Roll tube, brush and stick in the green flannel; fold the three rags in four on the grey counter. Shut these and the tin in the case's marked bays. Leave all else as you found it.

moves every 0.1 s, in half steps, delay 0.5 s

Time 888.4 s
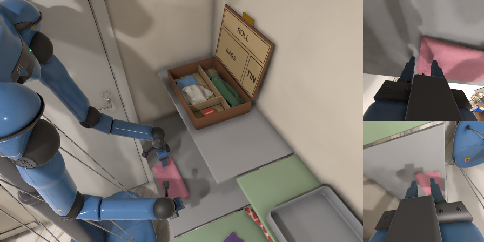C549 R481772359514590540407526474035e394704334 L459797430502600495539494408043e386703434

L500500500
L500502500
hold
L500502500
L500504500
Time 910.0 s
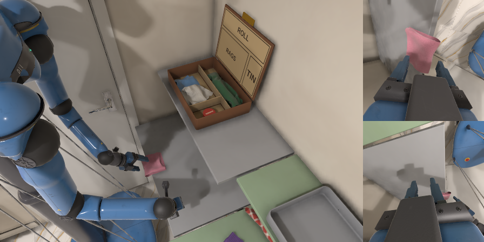C549 R481772359514590540407526474035e394704334 L433793426562574526432567470071e348701452

L500530500499510502500
L500530500
L502528501499502502497
L500520500
L500514500500500500500
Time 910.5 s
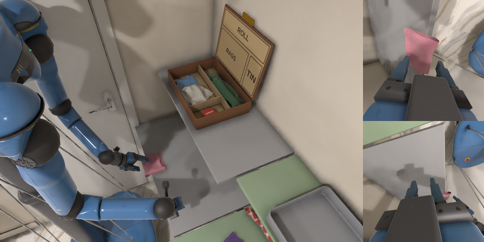C549 R481772359514590540407526474035e394704334 L433795426561575524429566474071e348701451

hold
hold
hold
hold
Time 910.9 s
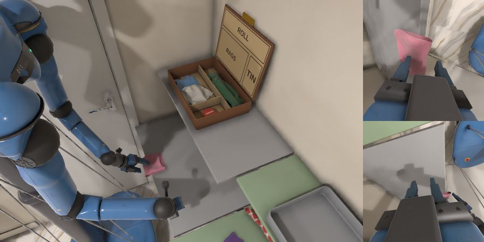C549 R481772359514590540407526474035e394704334 L433801426562576521428565477064e350702448

L500500500501502498496
L502500501500502496492
L504500501500502496500
L504498501501504496486
L506498502502504494500
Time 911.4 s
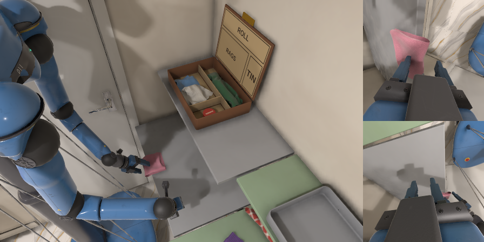C549 R481772359514590540407526474035e394704334 L433803426562576521428565477064e351702447

L506498502500502494488
L507494503
L507494505501500498488
L509490504
